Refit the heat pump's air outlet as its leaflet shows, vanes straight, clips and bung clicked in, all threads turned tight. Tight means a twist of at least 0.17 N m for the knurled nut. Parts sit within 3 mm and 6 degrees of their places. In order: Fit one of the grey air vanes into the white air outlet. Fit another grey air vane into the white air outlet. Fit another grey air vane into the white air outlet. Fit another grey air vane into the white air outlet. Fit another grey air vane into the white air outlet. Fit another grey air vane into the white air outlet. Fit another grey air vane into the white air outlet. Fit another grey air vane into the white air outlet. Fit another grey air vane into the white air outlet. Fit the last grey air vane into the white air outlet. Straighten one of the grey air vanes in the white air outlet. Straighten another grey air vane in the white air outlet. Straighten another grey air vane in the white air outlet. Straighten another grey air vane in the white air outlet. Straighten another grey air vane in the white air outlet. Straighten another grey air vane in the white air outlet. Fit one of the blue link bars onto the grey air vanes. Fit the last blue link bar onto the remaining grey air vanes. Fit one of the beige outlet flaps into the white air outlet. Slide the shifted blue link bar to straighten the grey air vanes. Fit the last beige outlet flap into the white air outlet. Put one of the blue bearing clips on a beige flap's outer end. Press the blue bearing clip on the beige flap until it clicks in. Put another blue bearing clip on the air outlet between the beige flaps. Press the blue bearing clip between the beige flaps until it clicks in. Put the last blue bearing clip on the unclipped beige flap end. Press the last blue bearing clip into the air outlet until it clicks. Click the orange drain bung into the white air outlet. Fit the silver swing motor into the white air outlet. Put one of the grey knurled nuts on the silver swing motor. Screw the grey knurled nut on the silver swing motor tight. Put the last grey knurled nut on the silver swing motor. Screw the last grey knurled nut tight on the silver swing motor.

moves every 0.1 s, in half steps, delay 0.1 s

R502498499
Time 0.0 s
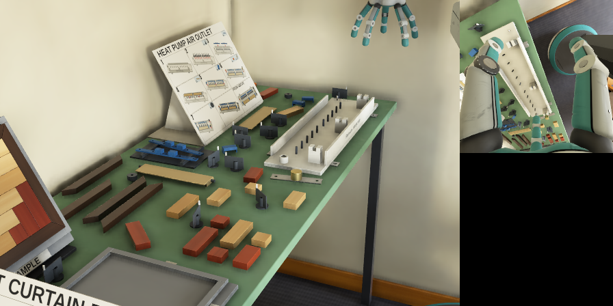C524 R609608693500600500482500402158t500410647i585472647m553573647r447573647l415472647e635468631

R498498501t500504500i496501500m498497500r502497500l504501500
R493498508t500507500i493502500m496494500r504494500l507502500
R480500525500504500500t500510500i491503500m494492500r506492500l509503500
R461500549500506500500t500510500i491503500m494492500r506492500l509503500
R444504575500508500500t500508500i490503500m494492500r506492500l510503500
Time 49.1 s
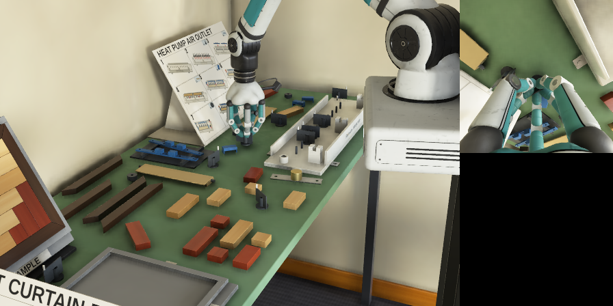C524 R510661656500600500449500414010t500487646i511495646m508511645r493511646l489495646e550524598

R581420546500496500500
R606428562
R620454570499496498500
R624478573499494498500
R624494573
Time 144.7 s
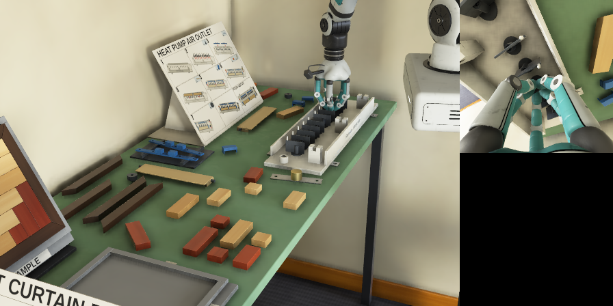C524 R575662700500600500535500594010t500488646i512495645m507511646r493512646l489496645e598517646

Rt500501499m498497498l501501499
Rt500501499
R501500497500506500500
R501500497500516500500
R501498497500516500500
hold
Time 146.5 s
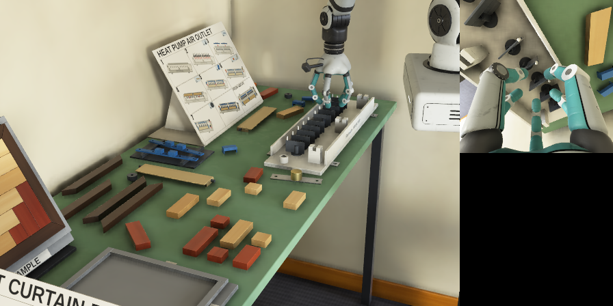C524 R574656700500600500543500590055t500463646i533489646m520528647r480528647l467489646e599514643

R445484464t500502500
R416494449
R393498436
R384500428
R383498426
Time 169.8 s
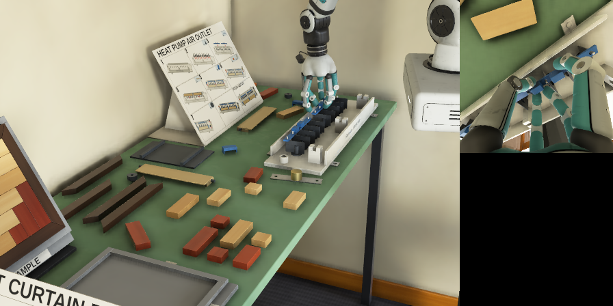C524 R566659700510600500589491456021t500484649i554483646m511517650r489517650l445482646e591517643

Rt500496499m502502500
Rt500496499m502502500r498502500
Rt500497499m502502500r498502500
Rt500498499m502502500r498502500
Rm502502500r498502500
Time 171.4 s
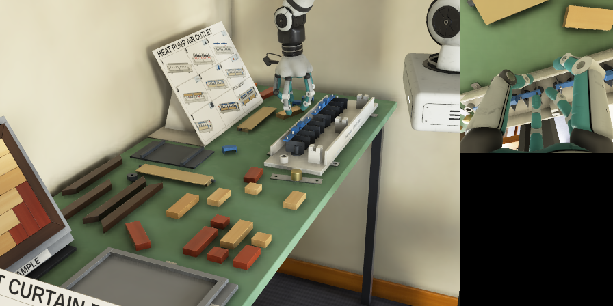C524 R540653674508600500600492495033t500478647i554483646m515521648r485520647l445482646e579511627

R407498403496458505500
R406498406496458505500
R406498406497458504500
R405498404497458504500
R405498404497458504500
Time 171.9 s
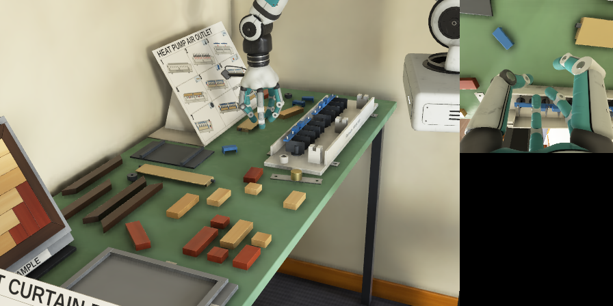C524 R514653648505600501594495534032t500478647i554483646m514520647r486520647l445482646e567513614

R407500405497458502500
R407498405497458504500
R406498406496458505500
R406498406497458504500
R407500405497458504500
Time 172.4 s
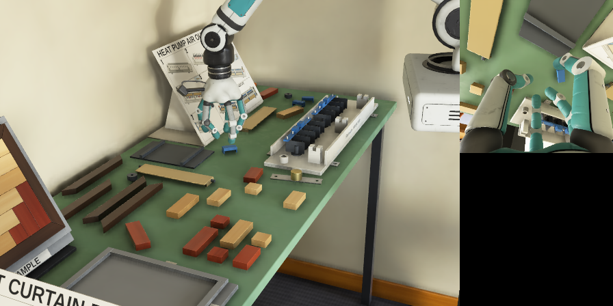C524 R491653625503600501576498565032t500478647i554483646m514520647r486520647l445482646e558518603

R409506409497458504500
R416516416497460504500
R433536434499470503500
R457552456499480503500
R478546478499490503500
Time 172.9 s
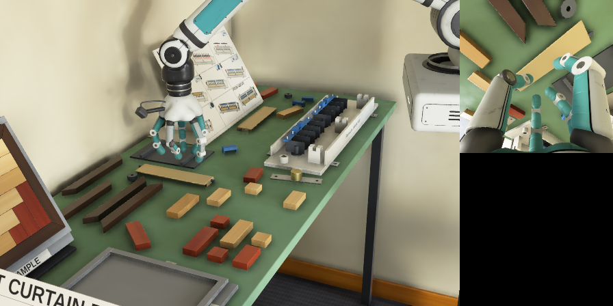C524 R467657602501600500548499588032t500478647i554483646m514520647r486520647l445482646e547531592

R494528494
R501512502
hold
hold
R503498501
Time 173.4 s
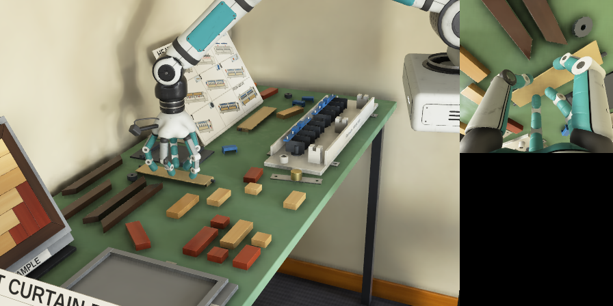C524 R464664599500600500544500590032t500478647i554483646m514520647r486520647l445482646e544538591

hold
hold
R502498503
R503498505
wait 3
Rt500498500i506498500m502502500r498502500l493498500
Rm502503500r498503500
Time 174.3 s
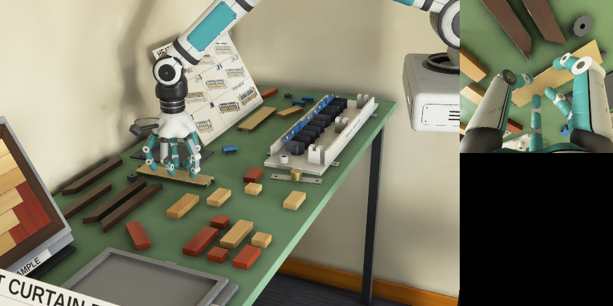C524 R464664599500600500544500590032t500477647i555482646m515520647r485520647l444482646e544538591

Ri506498500r498503501l493498500
Ri506498500m503504501r497504501l493498500
Ri506498500m503504501r497504501l494498500
Ri506498500m503504501l495498500
Ri505498500m503504501r497504501l495499500
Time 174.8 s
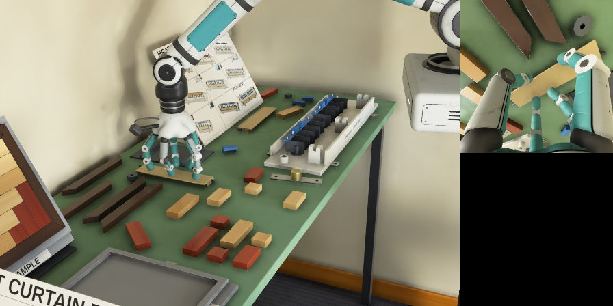C524 R464664599500600500544500590041t500476647i563480646m518525648r482525648l435479647e544538591

Ri504498500m503504501r497504501l496499500
Ri504499500m503504501l496499500
Ri504499500m503504500r498503500l497499500
Rr498503500l497499500
Ri503499500m503503500r498503500l497499500
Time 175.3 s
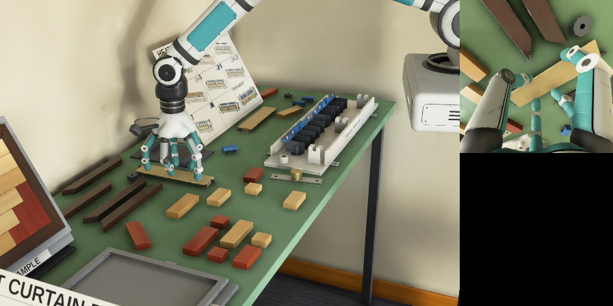C524 R464664599500600500544500590050t500476647i570478647m522531649r479529649l429477647e544538591

Ri503499500m503504500r497504500
R503500501m503504500r497504500
R503504501i502499500m503504500r497504500
R504510503m503504500r497504500
R502516503m503504500r497504500
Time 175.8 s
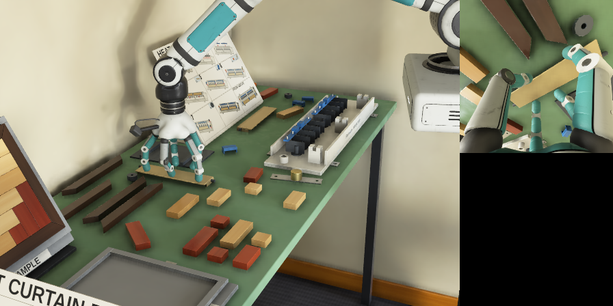C524 R464666599500600500544500590059t500476647i573476647m527536649r474535649l427476647e543539591

R501518502m503504500r497504500
R503518501m503504500r497504500
R503518501m504505500r497505500
R503520501r497506501
Rm505505501r497506501
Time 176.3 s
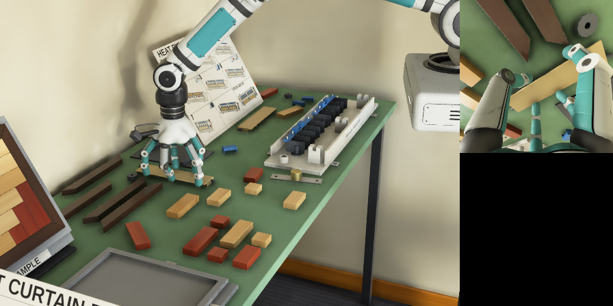C524 R464668599500600501544499590064t500476647i573476647m527539648r471539648l427476647e542541591

Rm506504501r497506501
Rm507503501r497506501
R506518503m508503501
hold
R505510502
R505502502
R505496502
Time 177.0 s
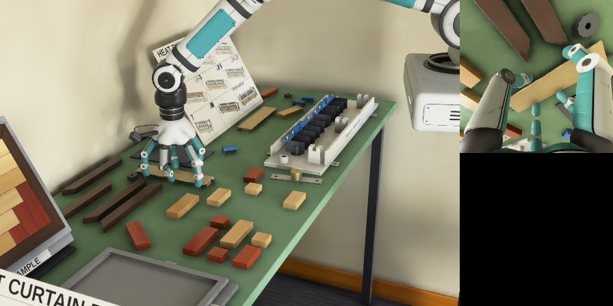C524 R464668599501600502544498590065t500476647i573476647m529540647r472539647l427476647e542541591

R506490503m502507501r496505501
Rm500508500r495505500
R503492501m500507500r496504500
Rm503504499r497504499
Rm504503499r497504499
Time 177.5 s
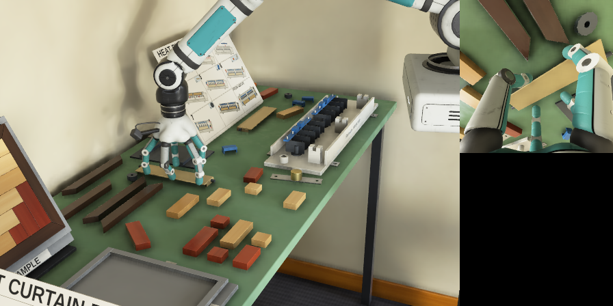C524 R464667599500600500544500590078t500476647i573476647m533548648r466547648l427476647e543539591

Rm504503499r498504499
Rm503504499r497504499
Rm503504499r497504499
R502500503
hold
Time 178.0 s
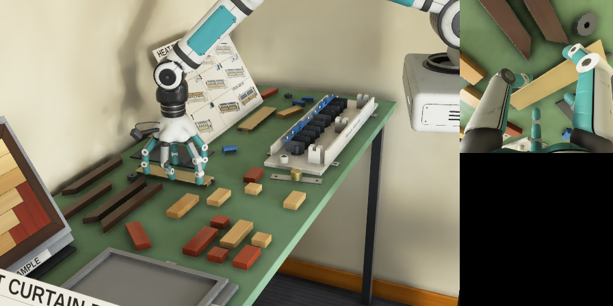C524 R464667599500600500544500590088t500476647i573476647m539553647r461553647l427476647e543539591

Rr499501500
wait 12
R503502501
R503506501
R503508501
R501510502
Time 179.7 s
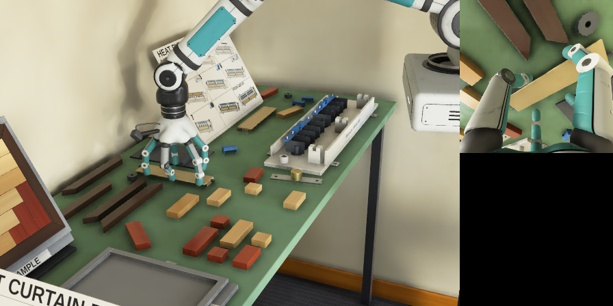C524 R464668599500600500544500590090t500476647i573476647m539554647r460554647l427476647e543540591

R501510502
R503508501
R503504501
hold
hold
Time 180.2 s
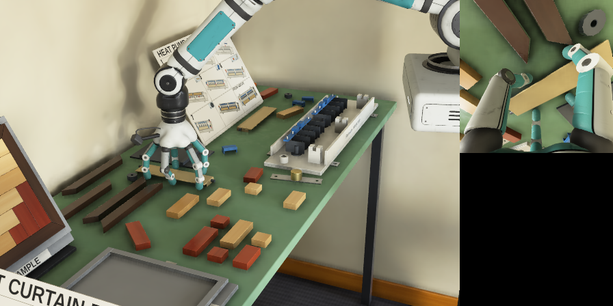C524 R464671599500600500544500590090t500476647i573476647m539554647r460554647l427476647e542542591

hold
Rt500504500m496494500r504495500
hold
Rt500504500m496494500r504495500
Rt500504500m496494500r504495500
Rt500504500m496495500r504495500
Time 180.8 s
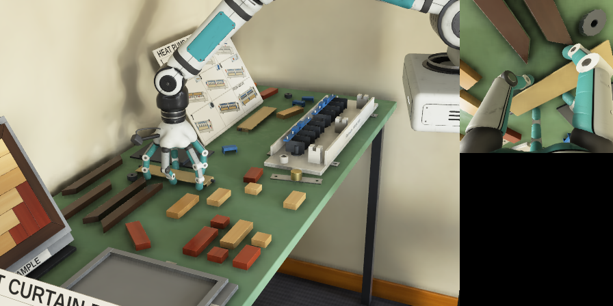C524 R464671599500600500544500590078t500480647i573476647m535549647r464549647l427476647e542542591

Rt500504500m497495500r504495500
Rt500504500m498497500r503496500
Rt500504500m498497500
Rt500505500m497495500r502496500
Rt500505499r503494499
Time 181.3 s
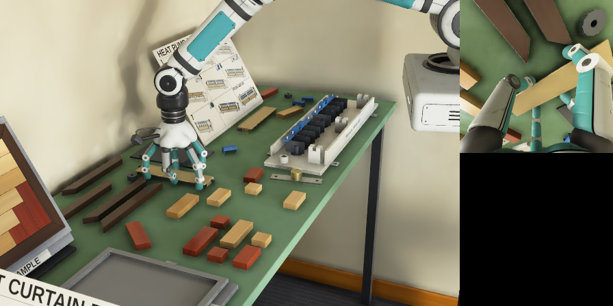C524 R464671599500600500544500590068t500484648i573476647m532544647r468545647l427476647e542542591

Rt500505499m496494499
Rt500505499r503494499
Rr502494499
R503494501
R506484503
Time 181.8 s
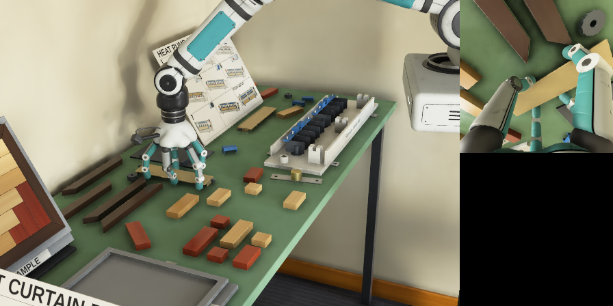C524 R464670599500600500544500590066t500483650i573476647m531543646r468543646l427476647e542542591

R522460511500492500500
R543434519499482498500
R573420532496470497500
R599422545495460496500
R615442552497454495500
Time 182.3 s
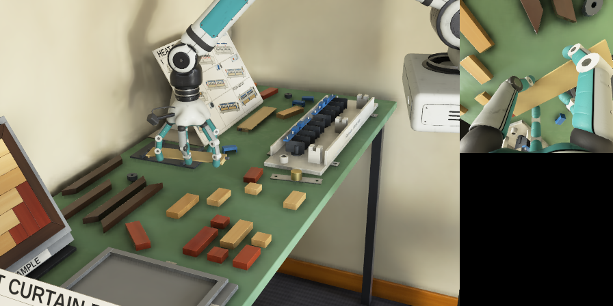C524 R476657604501600499528501596066t500483650i573476647m531543646r468543646l427476647e549528593

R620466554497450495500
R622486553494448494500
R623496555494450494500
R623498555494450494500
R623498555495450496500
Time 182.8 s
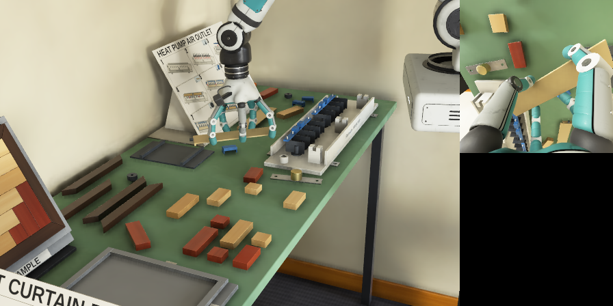C524 R508650618505600496482505598066t500483650i573476647m531543646r468543646l427476647e565510600

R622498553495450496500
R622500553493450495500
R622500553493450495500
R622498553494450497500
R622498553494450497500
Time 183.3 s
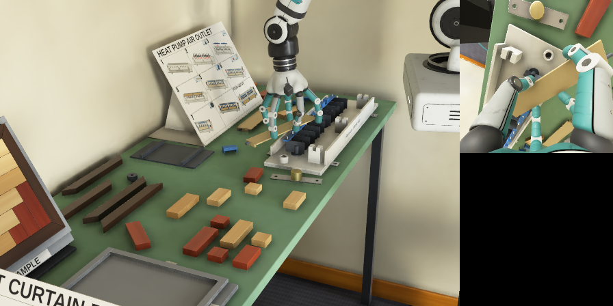C524 R544650634511599494436512576061t500486649i573476647m529540646r469542646l427476647e582501610

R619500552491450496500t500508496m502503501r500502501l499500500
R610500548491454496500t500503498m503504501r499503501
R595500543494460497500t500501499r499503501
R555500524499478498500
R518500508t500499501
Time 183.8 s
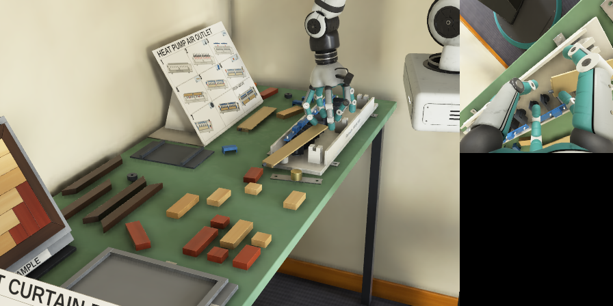C524 R569650645515599492414517548060t500491646i573476647m531543647r469542647l426476647e591498616

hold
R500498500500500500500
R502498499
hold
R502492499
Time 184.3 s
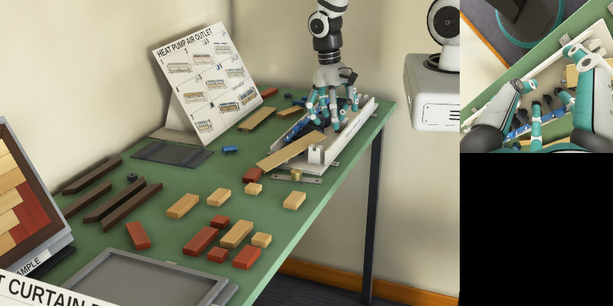C524 R570650645515599492413517547061t500490647i573476647m531543647r469542647l426476647e592498616

R495486496502502499500
R485484486507506501500
R470488471512514500500
R451492454519522501500
R437496441525526500500
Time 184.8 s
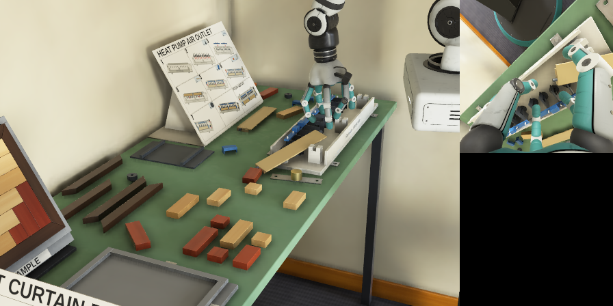C524 R563647639514599500419512557061t500490647i573476647m531543647r469542647l426476647e591495610

R433500434526528501500
R433504434525530504500
R432508437526530506500
R439522445524528505500
R450540452519524505500
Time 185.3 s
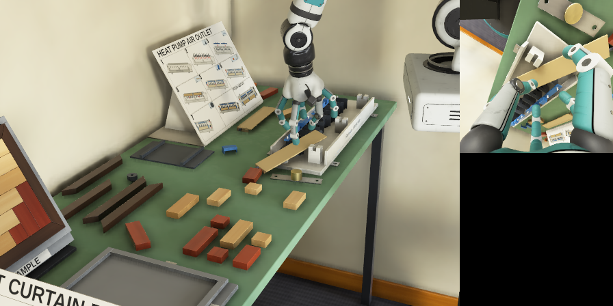C524 R546649624515597519434495575061t500490647i573476647m531543647r469542647l426476647e583497599

R467546470513516507500
R486534487
R499516498
hold
R503500501
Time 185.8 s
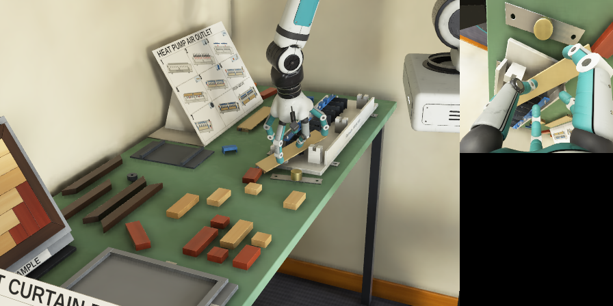C524 R540657619514596525442488581061t500490647i573476647m531543647r469542647l426476647e571504595

R503500501500500500500
hold
Rt500498500m502503500r497504500
Rt500497500m504505500r496506500
Rt500497500m504505500
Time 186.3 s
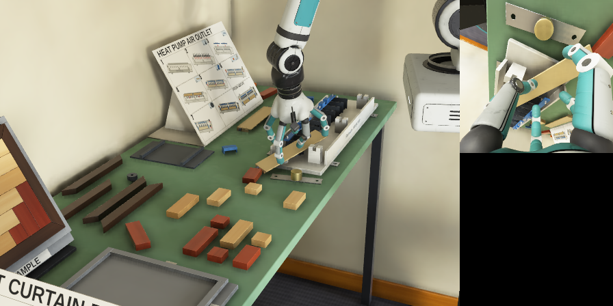C524 R540658619514596525442488580064t500489647i573476647m532544647r468544647l426476647e571504595

Rt500497500m504505500r496506500
Rt500497500m504506500r496506500
Rt500497500m504506500r496506500
Rt500497500m503505500
Rt500497500
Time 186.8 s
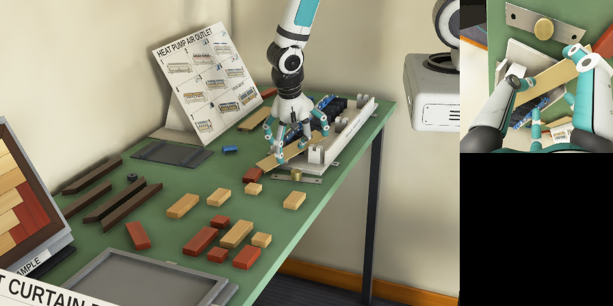C524 R540658619514596525442488580082t500484647i573476647m538553647r461553647l426476647e571504595

Rt500497500
Rt500497500
Rt500497499
Rt500497499
Rt500496500
Rt500496501
